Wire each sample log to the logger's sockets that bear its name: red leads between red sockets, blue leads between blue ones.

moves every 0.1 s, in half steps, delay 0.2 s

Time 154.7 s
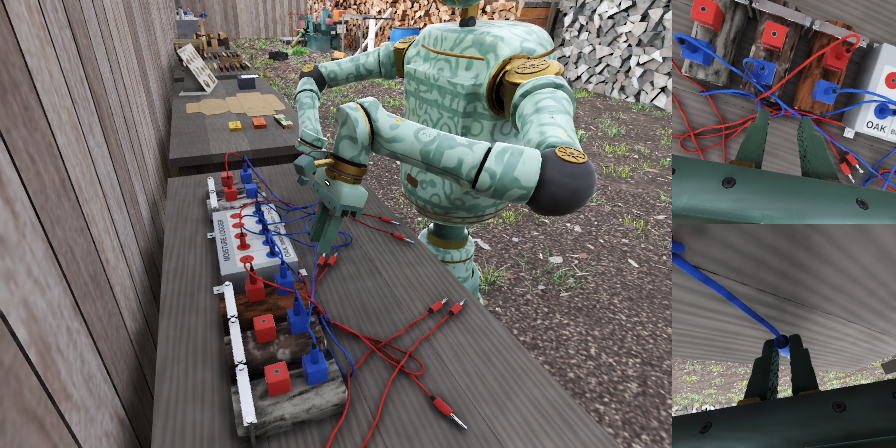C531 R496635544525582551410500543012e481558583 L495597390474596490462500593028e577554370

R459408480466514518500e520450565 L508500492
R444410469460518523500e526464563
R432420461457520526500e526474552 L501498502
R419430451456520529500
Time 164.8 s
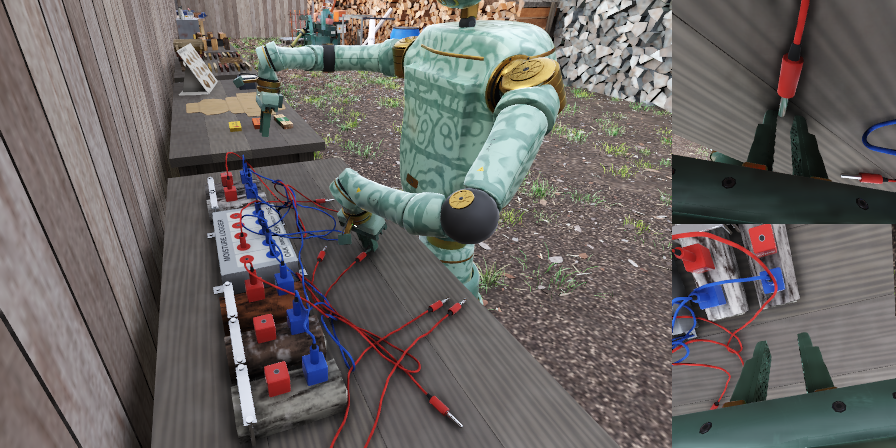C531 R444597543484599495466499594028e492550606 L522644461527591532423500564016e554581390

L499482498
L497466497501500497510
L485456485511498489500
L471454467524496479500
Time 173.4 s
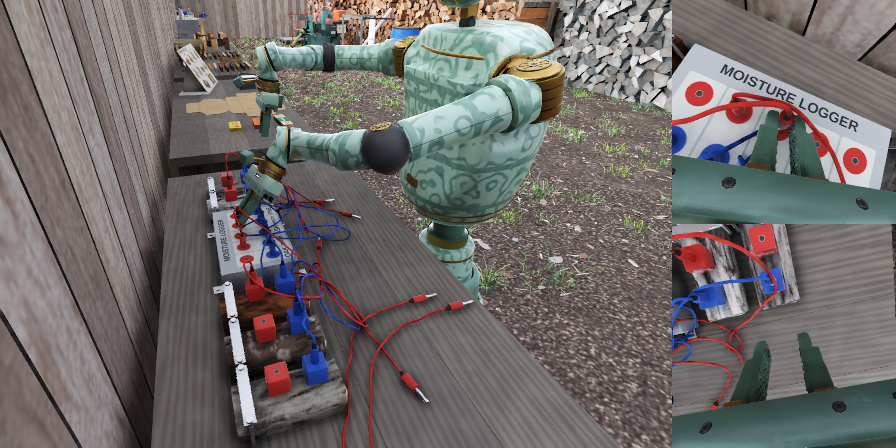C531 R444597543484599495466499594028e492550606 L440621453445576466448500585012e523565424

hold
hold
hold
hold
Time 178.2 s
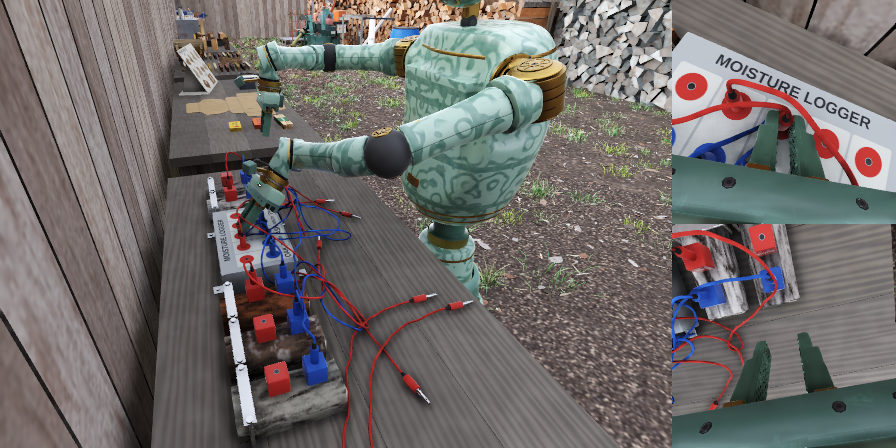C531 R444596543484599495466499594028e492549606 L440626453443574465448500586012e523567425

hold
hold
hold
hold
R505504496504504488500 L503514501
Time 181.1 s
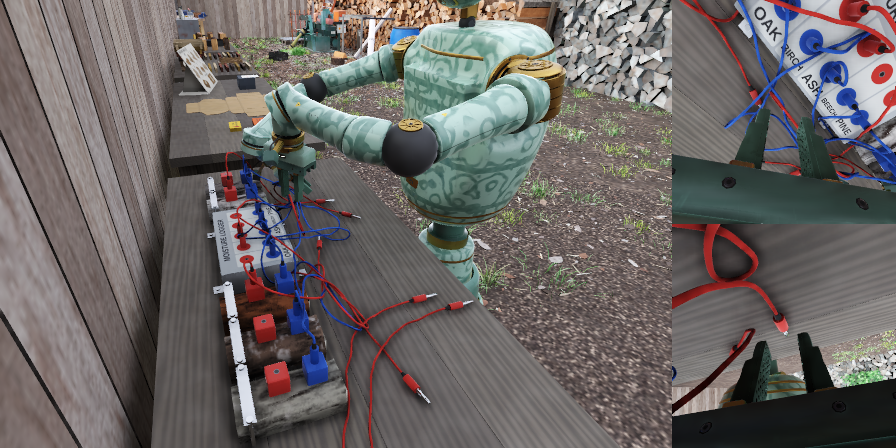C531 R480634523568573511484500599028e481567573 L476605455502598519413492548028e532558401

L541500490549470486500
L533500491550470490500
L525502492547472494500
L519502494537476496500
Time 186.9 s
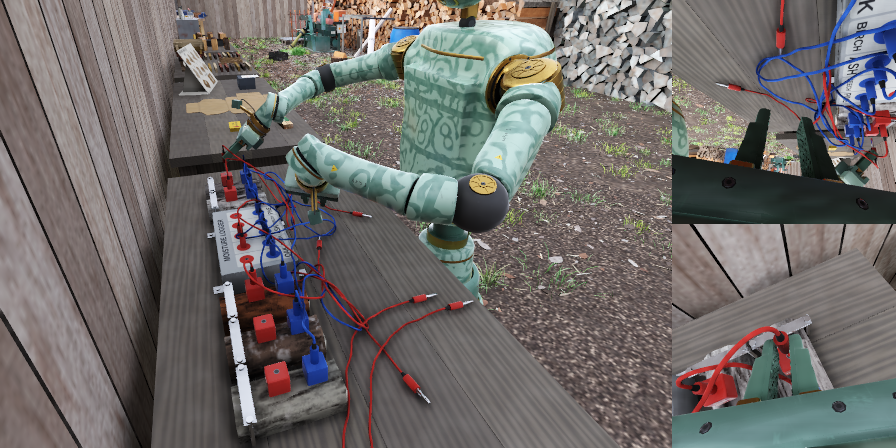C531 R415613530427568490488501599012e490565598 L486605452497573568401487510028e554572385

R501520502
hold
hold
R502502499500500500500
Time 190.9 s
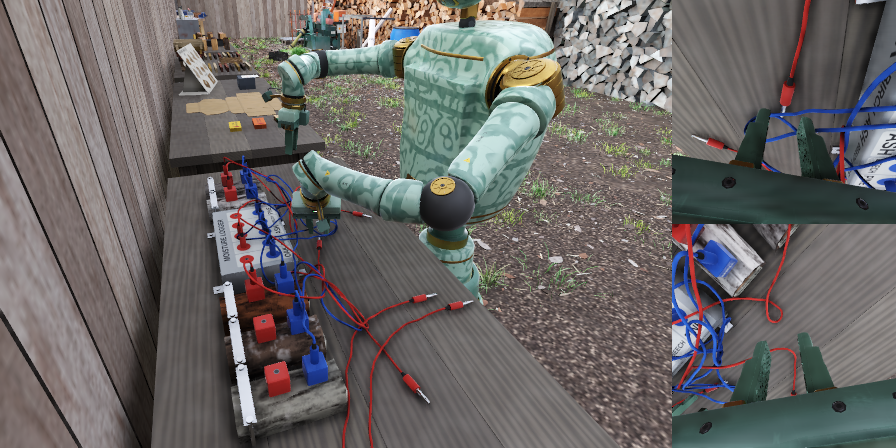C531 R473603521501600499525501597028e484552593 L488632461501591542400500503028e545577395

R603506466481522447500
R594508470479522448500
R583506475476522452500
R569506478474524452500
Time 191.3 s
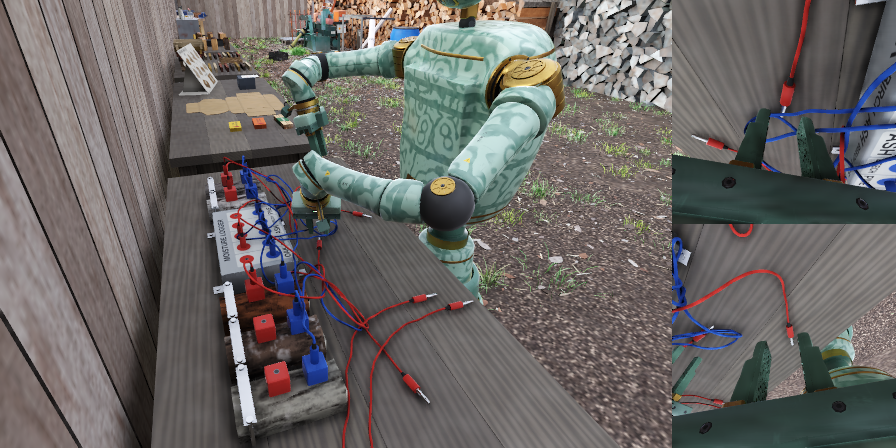C531 R495604514535592484540500591028e486557595 L488632461501591542400500503028e545577395

R555504482473522455500
R536504487477518464500
R521502493483512475500
R509500496492506486500
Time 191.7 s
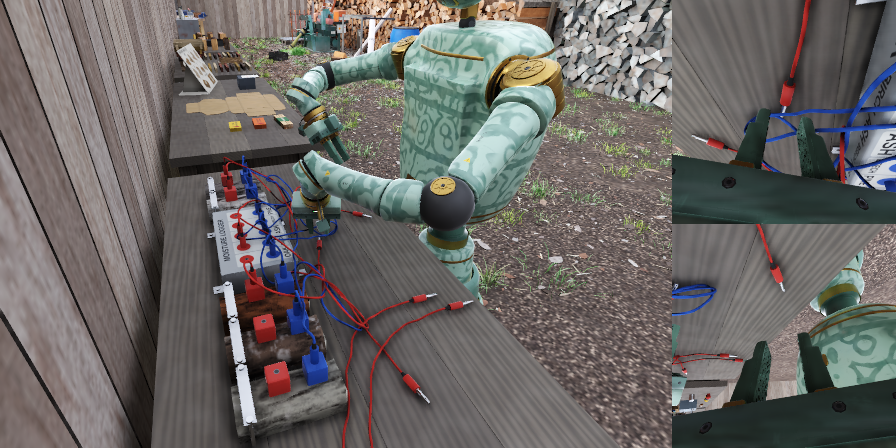C531 R508606510558572462554500584028e492565602 L488632461501591542400500503028e545577395

R504500498
hold
hold
L501520502500496500495
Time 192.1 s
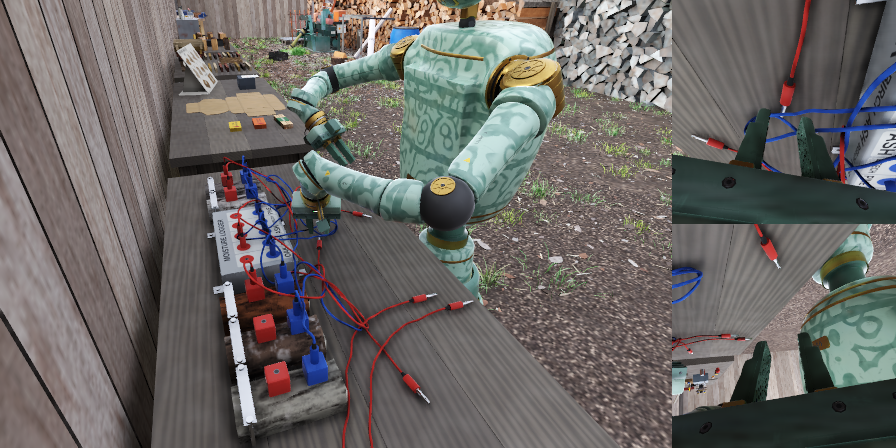C531 R510606509562564456558500582028e494566603 L488632461501591542400500503028e545577395

L501540502500494500493
L502546504500494500500
L501540502
L501532502
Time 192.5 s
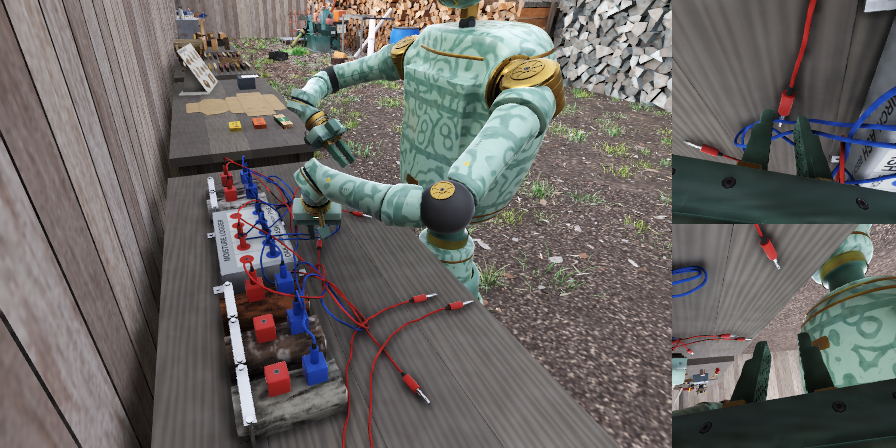C531 R510606509562565456558500582028e494566603 L488639462500591542400500500021e546581397

L502524499
L500512500
hold
hold
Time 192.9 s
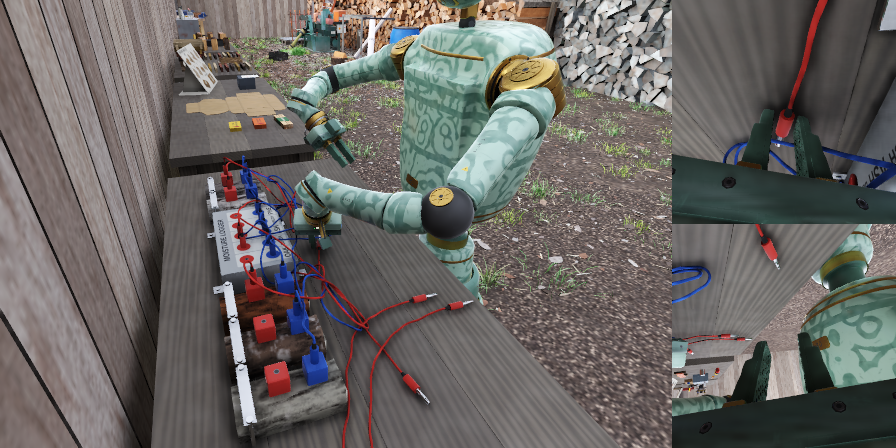C531 R510606509562565456558500582028e494566603 L488644462500591542400500499021e547583398

L502498499500498500479
hold
hold
hold
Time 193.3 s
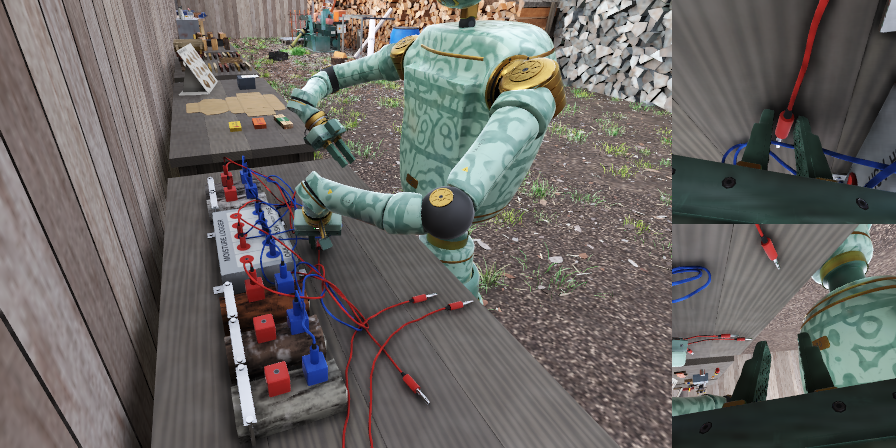C531 R510606509562565456558500582028e494566603 L488644462499591542400500498012e547583398

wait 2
L506498482
L514496466
L524496458500502500500
L534496462500506500500
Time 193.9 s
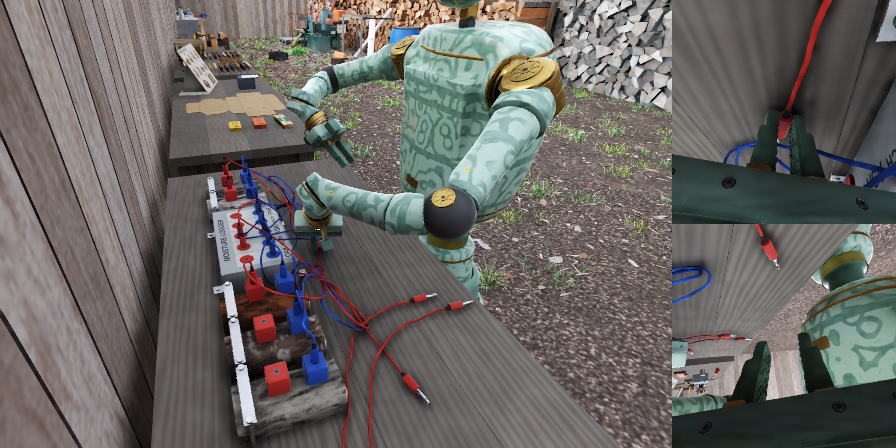C531 R510606509562564456558500582028e494566603 L489643458499591542400500498012e549583395

L545496479500512500500
L559498495500516500500
L565500506500518500500
L566500507501518497500
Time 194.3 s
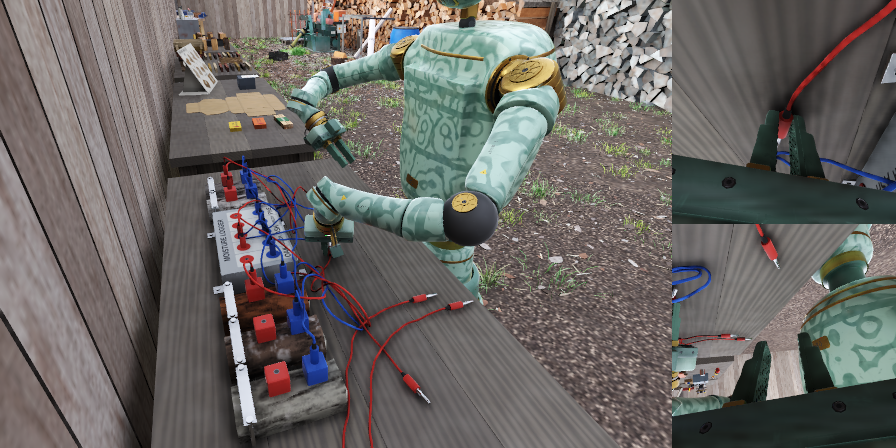C531 R510606509562564456558500582028e494566603 L499643453502591542400499506012e556582389

L565498506501518497500
L563498506500518500500
L556502505500516500500
L547504504499512498510
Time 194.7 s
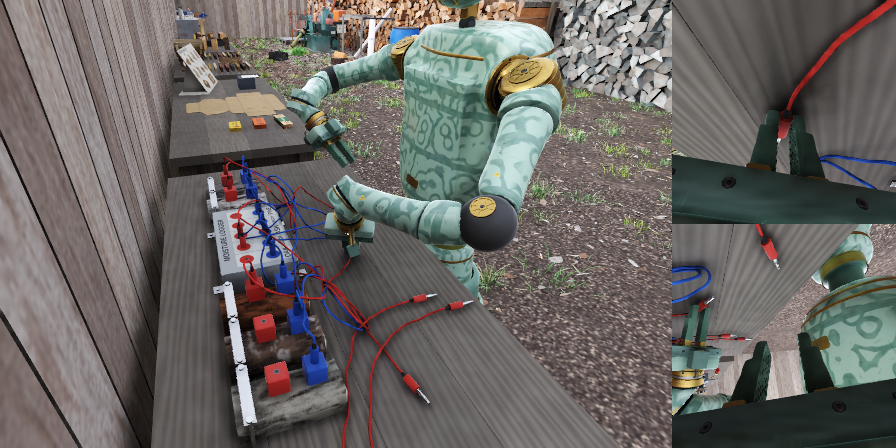C531 R510606509562564456558500582028e494566603 L512643455507591541402500519012e562582385

L528502504501506497509
L509496501
L500482500500502500500
L497466499502502499509
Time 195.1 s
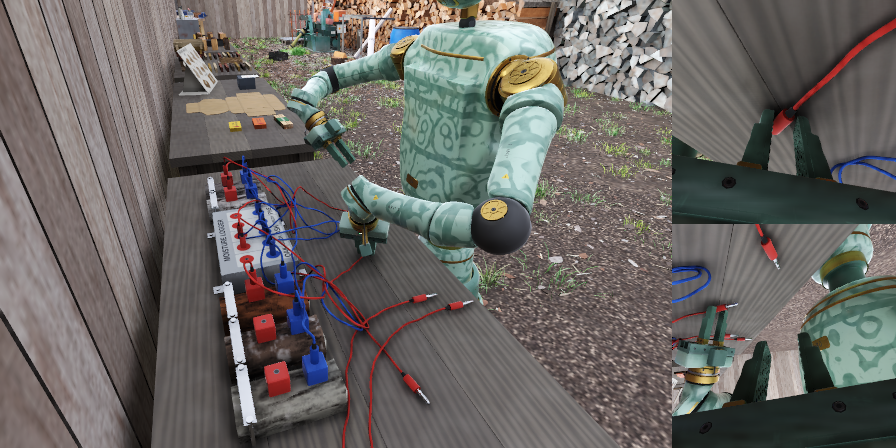C531 R510606509562565456558500582028e494566603 L518643455510591541403500524021e565581384

L493456494516504496500
L490456487529506492500
L483464479539510488500
L479476474544510486500
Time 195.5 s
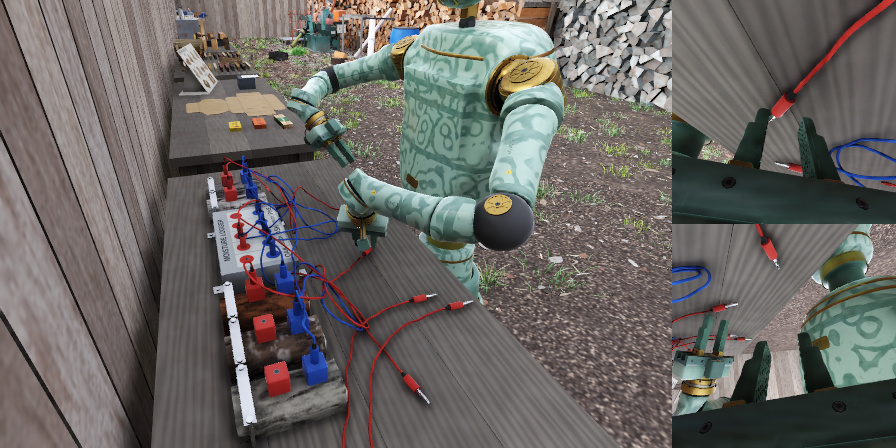C531 R510606509562565456558500582028e494566603 L517635454514586549404500527030e565578382

L480490478540510486500
L487500484532508489500
L493502494519504494500
hold
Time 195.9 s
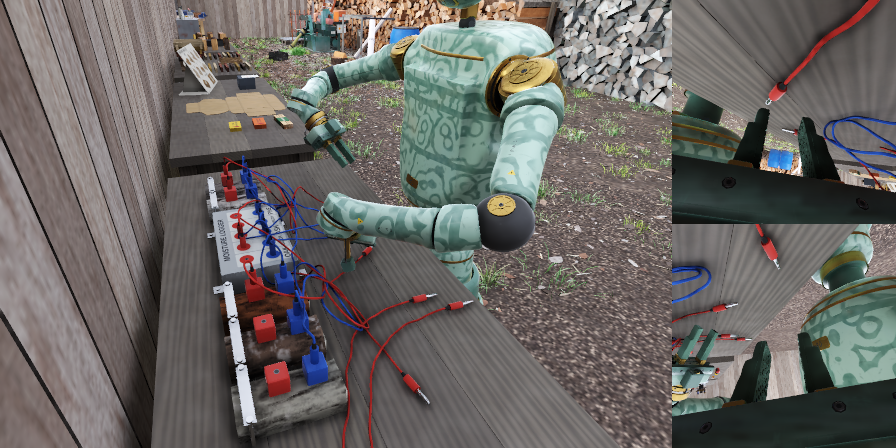C531 R510606509562565456558500582028e494566603 L513632449525567570406500534030e564580383

hold
hold
L515514515500514500497
L528528532500528500500
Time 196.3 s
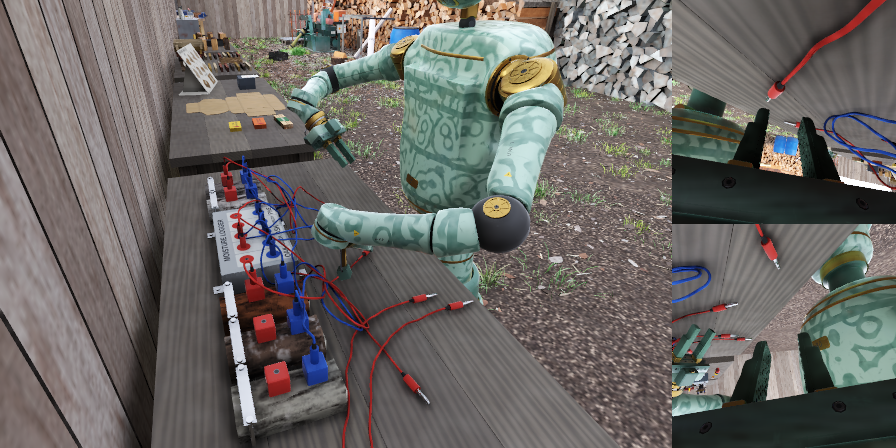C531 R510606509562565456558500582028e494566603 L513633449526565572406500534030e564580384

L532538535500530500500
L524538527500524500500
L516534517500514500500
L508526510
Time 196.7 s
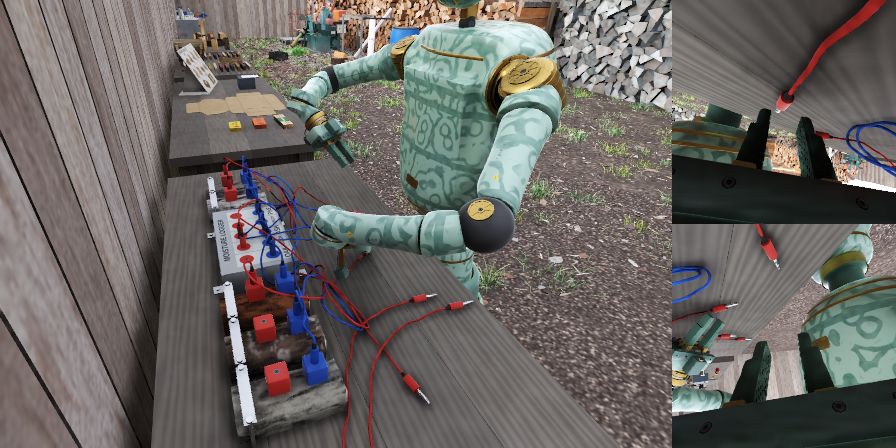C531 R510606509562565456558500582028e494566603 L518640455539564566414500551027e560585389

L504514505500500500497
hold
hold
L502500499498500501494
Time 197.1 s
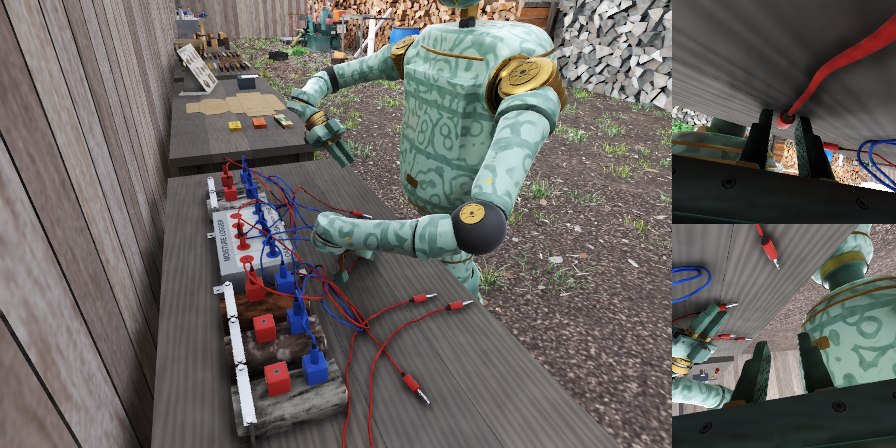C531 R510606509562565456558500582028e494566603 L519643457541564565415500553024e559586391

hold
hold
L500500500
L500500500500500500482
hold
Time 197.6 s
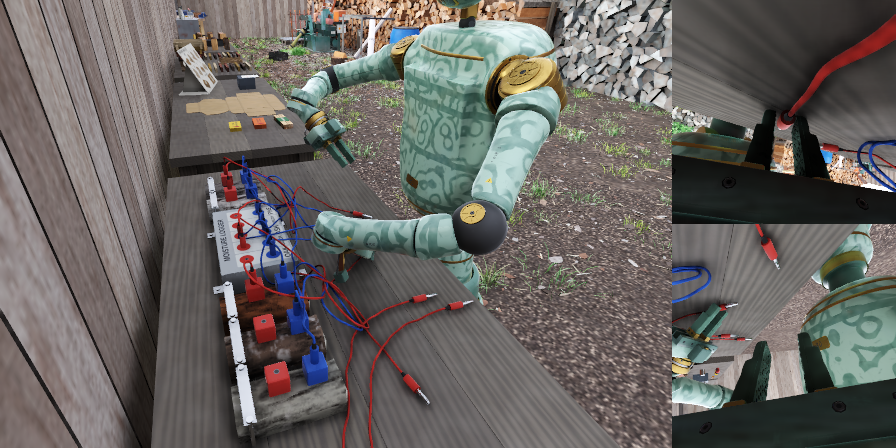C531 R510606509562565456558500582028e494566603 L519643457541565564415500553018e559586391

hold
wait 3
R500508500e505510502 L499482498
R501520502 L498462494498500501500e502486490
R503550501 L491434484492504506500
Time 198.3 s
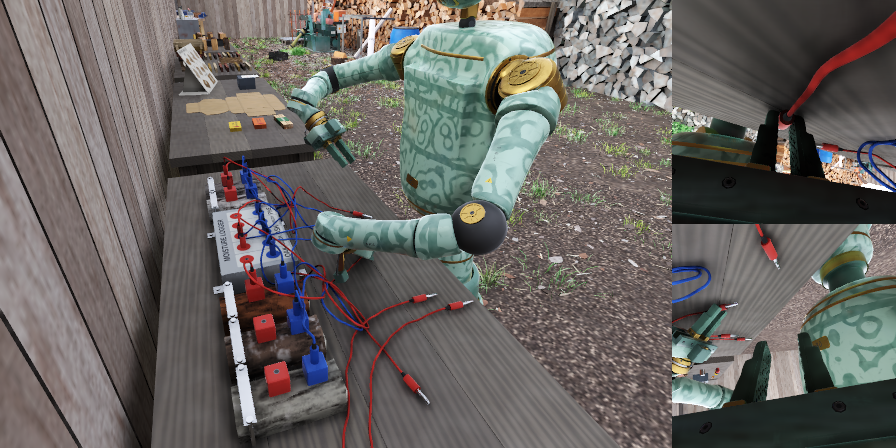C531 R510606509562565456558500582028e494567603 L519643456541565564415500553012e559586390

R503578501 L487416473485506511500
R501594502 L480408456476508516500
R501594502 L474412442471512519500
R501578502 L468420427468512522500
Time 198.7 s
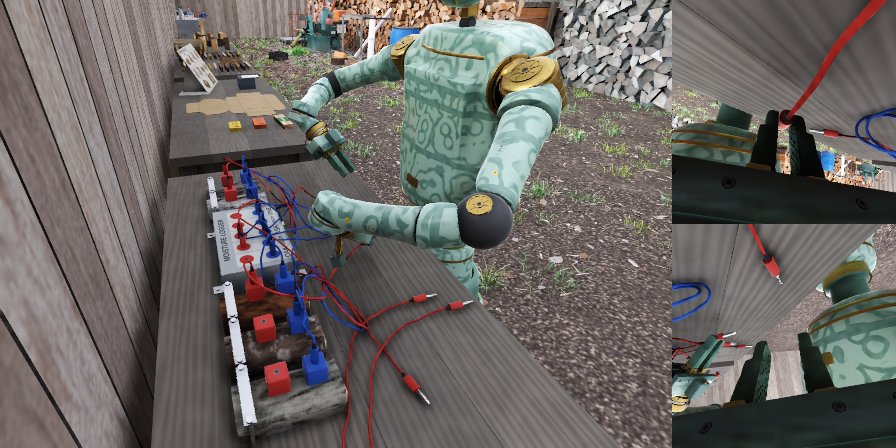C531 R510618509563564456558500582028e496574602 L517629452538572558417500556012e558576384

R500554500 L464430418469512524500
R500528500 L463440409469512524500
L460446404469512524500
L460454398471512523500
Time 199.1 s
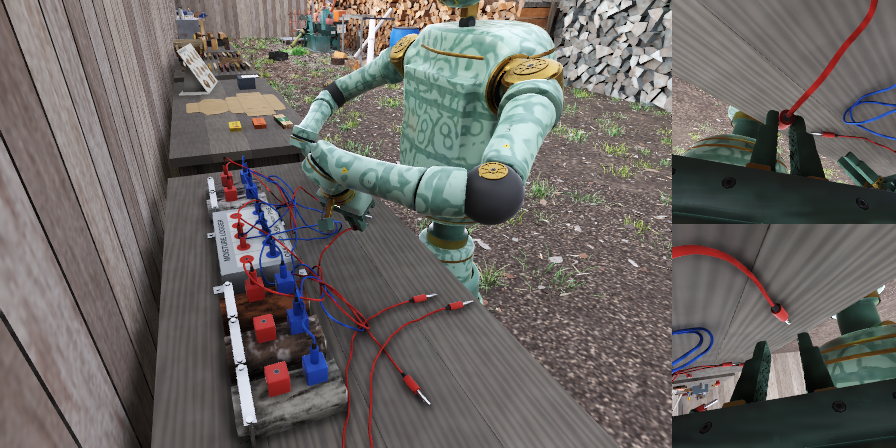C531 R510633509563564456558500581028e498579600 L510613436529589536422499562012e557561379

L458460394471512525500e514476488
L458466394471510525500
L458470392471510525500
L459476391474512526500
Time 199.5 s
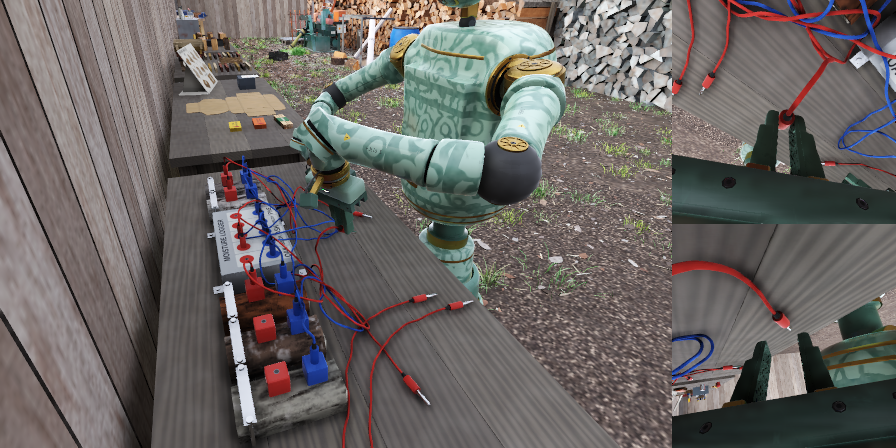C531 R510633509562564456558500581028e498579600 L501603415514598515428500569012e560554376

L458482388475512528500
L459488385473512529500
L459492385473512529500
L460498387472512533500
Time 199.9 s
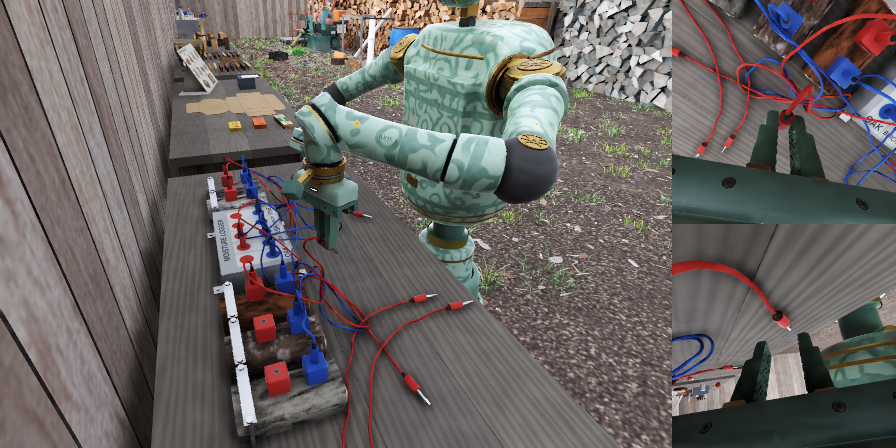C531 R510633509562564456558500581028e498579600 L493599391496600496433500574012e565554374

L460504387471512536500
L463512390469514541500
L465522395470516543500
L469536409471514540500
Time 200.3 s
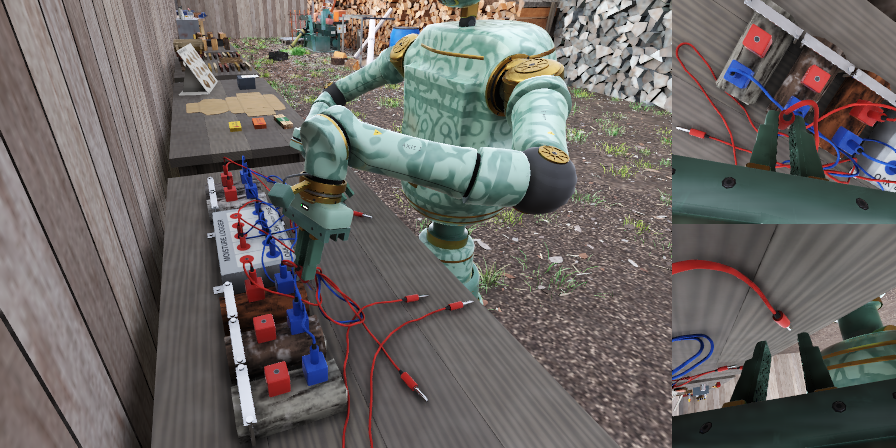C531 R510633509562564456558500581028e498579600 L484598368472594478440501580012e572559372

L477548427475512534500
L485550454484508524500
L491540478
L497522493
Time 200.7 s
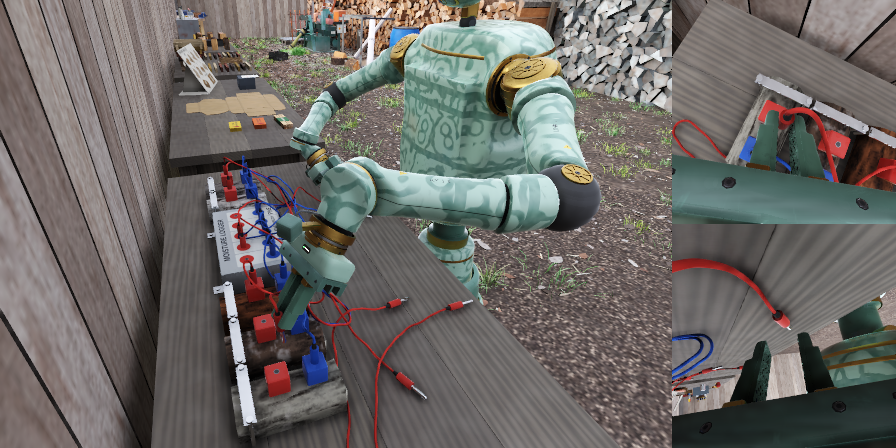C531 R510633509562564456558500581028e498579600 L478606350447578466447502585012e580565372

L498510501
L501502502
hold
L500500500
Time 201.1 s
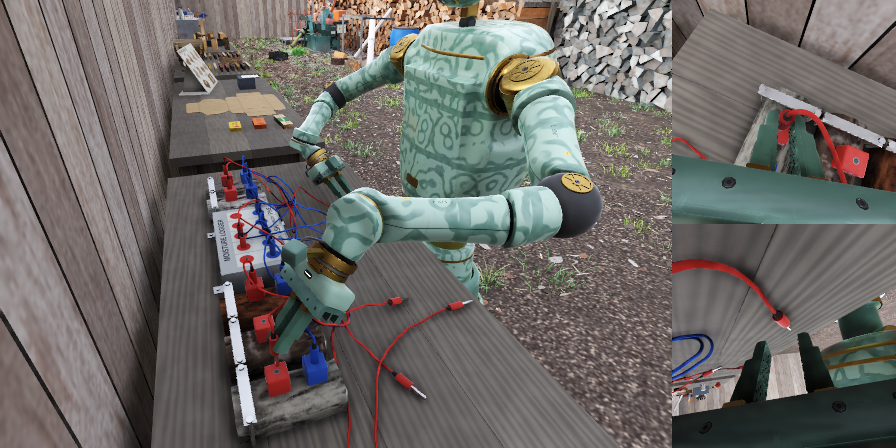C531 R510633509562564456558500581028e498579600 L477610348445576465448501585012e580566372

L498506501
L498512501
L500516500
L500518500
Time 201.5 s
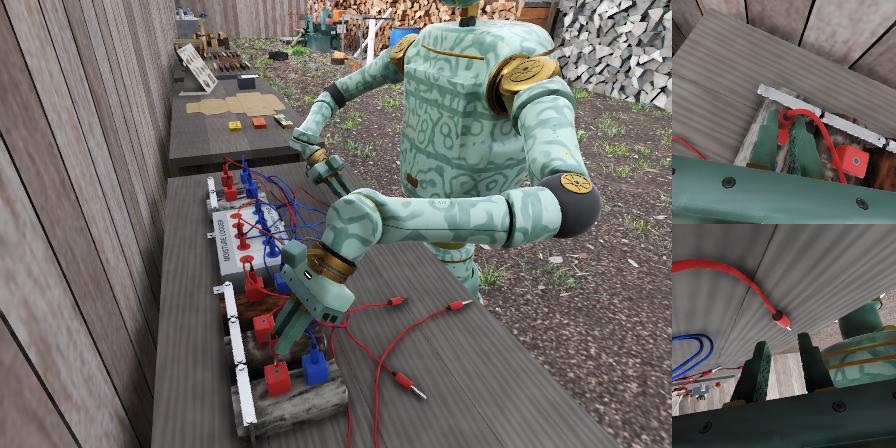C531 R510633509562564456558500581028e498579600 L477611348445576465448501585012e579567373

L501520502
L501518502
L503512501
hold
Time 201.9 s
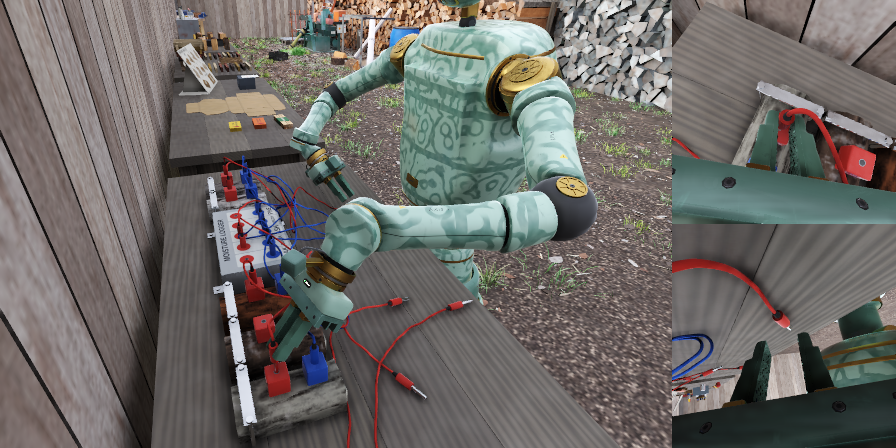C531 R510633509562564456558500581028e498579600 L477615348445576465448502585012e579568373

hold
hold
hold
hold
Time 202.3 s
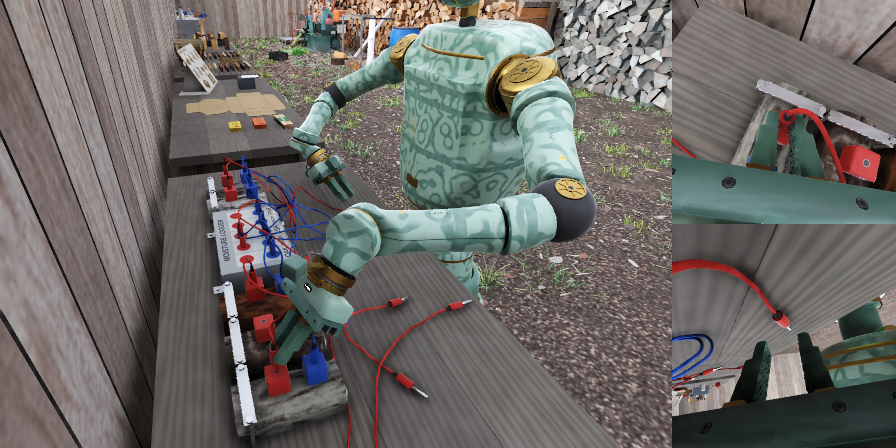C531 R510633509562564456558500581028e498579600 L477616348444575465448501585012e579568373

hold
L501510502
L501520502
L501528502
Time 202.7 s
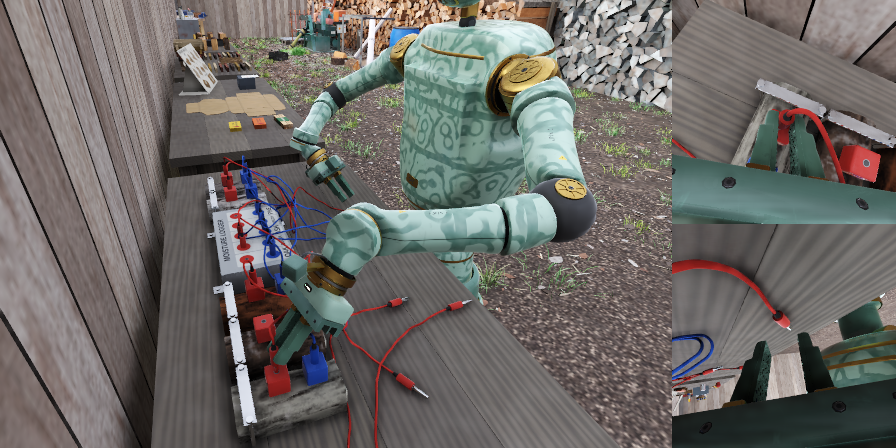C531 R510633509562564456558500581028e498579600 L477616348444575465448501585012e579569373

L503532501
L503538501
L501538502
L501528502
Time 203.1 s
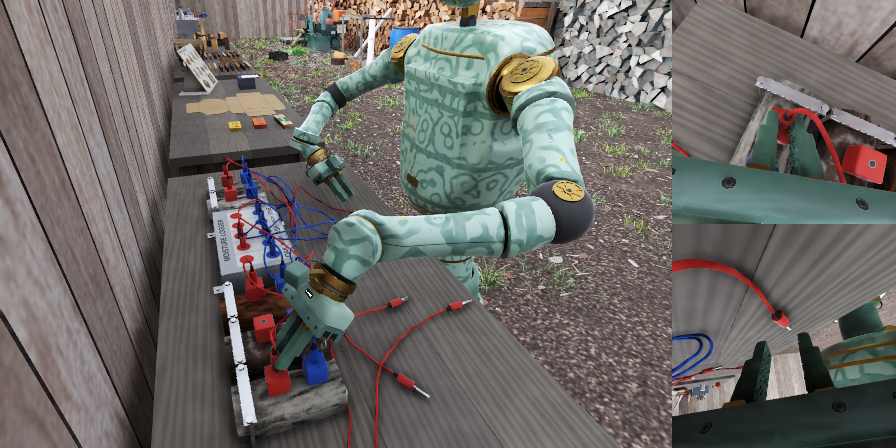C531 R510633509562564456558500581028e498579600 L477620348444575465448501585012e579570374

hold
hold
R515514483500490500500 L501514502
R529528471500480500497 L501502502
